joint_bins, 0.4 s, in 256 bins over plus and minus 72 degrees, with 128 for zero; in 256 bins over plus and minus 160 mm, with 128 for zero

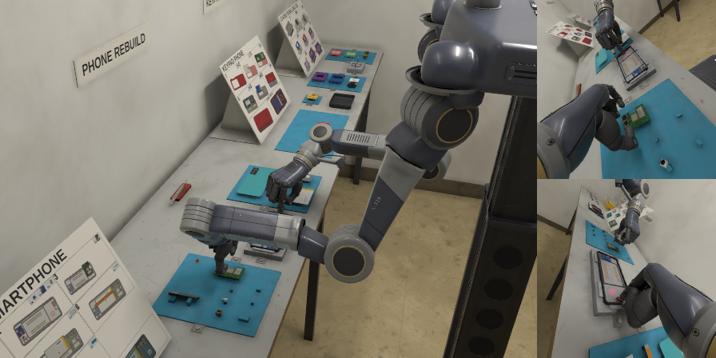R joints 7 0 2 86 59 -72 -85, 429 -87 37, 17 34 -93, 43 82 38, 0, tips 21 44 80, 17 48 125, 6 43 74, -10 41 66, -22 39 60. L joints 30 30 -30 64 54 -92 -91, 482 176 41, 0 -4 -100, -2 100 -4, 24, tips 17 -20 106, 17 -74 108, 7 -44 74, -10 -40 66, -21 -39 60. Torso joints 690. Base. Camera 120 1131 849, 24 -84 -49, -96 -28 2

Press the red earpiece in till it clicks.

128 128 128 127 128 128 127 0 128 128 128 128 128 128 128 128 128 128 128 128 128 128 128 128 129 128 126 128 128 127 65 128 128 128 128 128 128 128 128 128 128 128 128 128 128 128 128 128 128 128
